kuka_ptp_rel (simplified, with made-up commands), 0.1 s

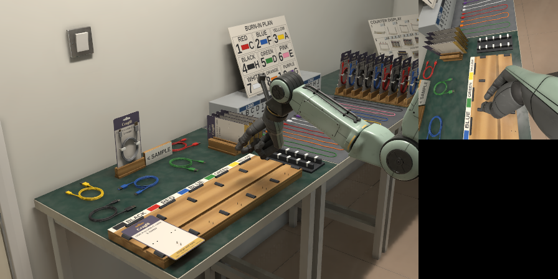R joints -16 11 103 -7 -86 121, 653 157 125, 53 58 -62, 9 -76 -64, 0, tips 20 42 149, 21 70 150, 8 53 90, -13 48 79. Torso joints 732. Base. Camera -435 910 679, 80 -47 -37, -52 -85 -4

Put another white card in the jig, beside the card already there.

PTP_REL {A1 1.03, A2 1.42, A3 -1.97, A4 -2.75, A5 1.07, A6 -1.58}
